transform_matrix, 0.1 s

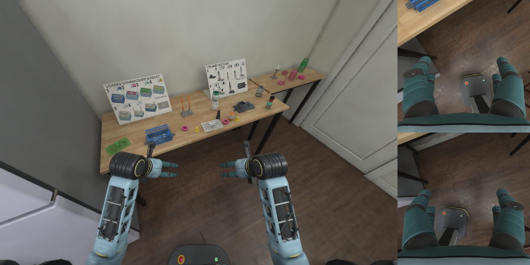R 414 -164 399, 44 11 -89, 14 -99 -5, 112, tips 19 -66 131, 19 66 131, -19 66 131, -19 -66 131. L 414 162 400, 44 -11 -89, -15 -99 5, 112, tips 19 66 131, 19 -66 131, -19 -66 131, -19 66 131. Base. Head 0 47. Camera 132 -2 926, 68 0 -73, 0 -100 0
right matrix: 0.888 0.139 0.438 0.414 0.100 -0.989 0.111 -0.164 0.448 -0.055 -0.892 0.399; gripper: 0.112; thumb: 0.019 -0.066 0.131; index: 0.019 0.066 0.131; middle: -0.019 0.066 0.131; ring: -0.019 -0.066 0.131
left matrix: 0.888 -0.146 0.435 0.414 -0.109 -0.988 -0.109 0.162 0.446 0.050 -0.894 0.400; gripper: 0.112; thumb: 0.019 0.066 0.131; index: 0.019 -0.066 0.131; middle: -0.019 -0.066 0.131; ring: -0.019 0.066 0.131
base: 0.000 0.000 0.000
head: 0.000 0.820

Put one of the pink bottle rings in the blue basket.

right matrix: 0.888 0.139 0.438 0.414 0.101 -0.989 0.111 -0.164 0.449 -0.054 -0.892 0.399
left matrix: 0.888 -0.146 0.436 0.414 -0.109 -0.988 -0.109 0.163 0.446 0.049 -0.894 0.400
base: 0.024 -0.018 0.096
head: 0.002 0.820
